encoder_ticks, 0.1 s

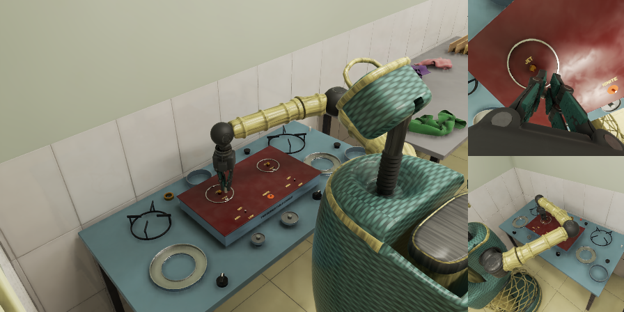R joints 96 27 85 105 -86 -87 123, 688 39 142, 0 0 -100, -71 -70 0, 11. Torso joints 606. Base. Camera -328 695 1080, 68 -47 -56, -60 -80 -6
3137,2350,3018,3237,1072,1063,3447,11,606,0,0,2048

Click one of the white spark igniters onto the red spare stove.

3134,2350,3014,3238,1071,1067,3448,0,607,0,0,2048
